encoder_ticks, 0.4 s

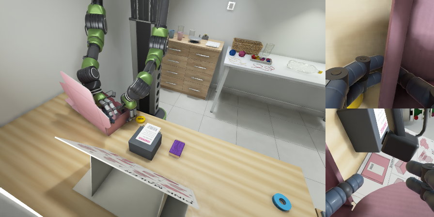R joints -29 37 33 24 -48 -51, 641 221 121, 37 86 -35, 13 32 94, 53, tips 0 -29 144, 12 41 147, -12 41 146. L joints 11 13 67 40 -92 64, 534 229 28, 10 -3 -99, -17 -99 2, 6, tips 0 20 144, 12 -3 146, -12 -3 145. Torso joints 707. Base. Camera 1028 607 619, -72 -26 -64, -39 92 7
1718,2463,2421,2324,1506,1470,53,0,-29,144,12,41,147,-12,41,146,2172,2197,2813,2502,1005,2779,6,0,20,144,12,-3,146,-12,-3,145,707,0,0,2048

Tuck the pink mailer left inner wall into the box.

1721,2478,2360,2350,1545,1432,99,0,-75,140,12,41,147,-12,40,147,2173,2201,2811,2503,1002,2781,0,0,15,143,12,3,144,-12,0,143,705,0,0,2048
